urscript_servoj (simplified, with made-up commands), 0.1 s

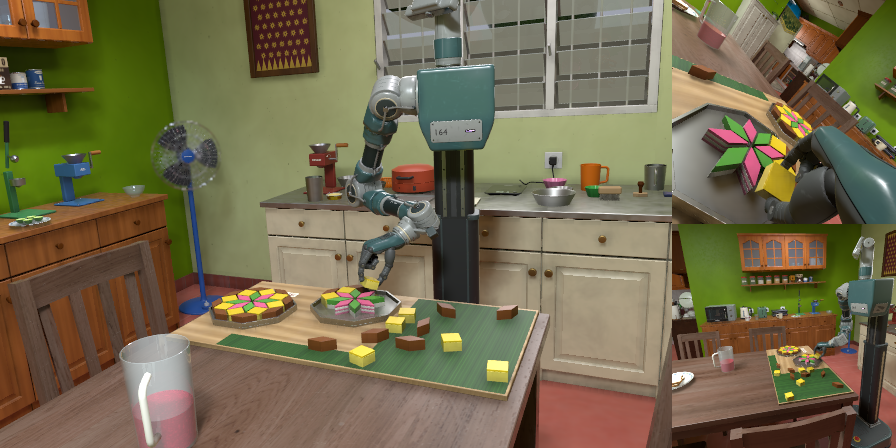R joints -29 22 -37 124 -60 -96 97, 260 -203 818, 21 -31 -93, 51 -77 37, 20, tips 16 21 124, 15 70 125, 7 43 70, -10 41 63, -21 39 57. Torso joints 780. Base. Camera 1658 109 1302, -94 -27 -22, -26 96 -6
servoj([-0.5099, 0.3885, -0.6434, 2.1555, -1.0491, -1.6773, 1.6880])
rq_move(201)
set_thumb([0.016, 0.021, 0.124])
set_index([0.015, 0.070, 0.125])
set_middle([0.007, 0.043, 0.070])
set_ring([-0.010, 0.041, 0.063])
set_little([-0.021, 0.039, 0.057])
set_torso([0.780])
set_base([0.000, 0.000, 0.0000])

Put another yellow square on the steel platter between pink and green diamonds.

servoj([-0.5051, 0.3928, -0.6285, 2.1085, -1.0327, -1.6437, 1.7220])
rq_move(207)
set_thumb([0.016, 0.023, 0.124])
set_index([0.016, 0.068, 0.125])
set_ring([-0.010, 0.041, 0.064])
set_little([-0.021, 0.039, 0.056])
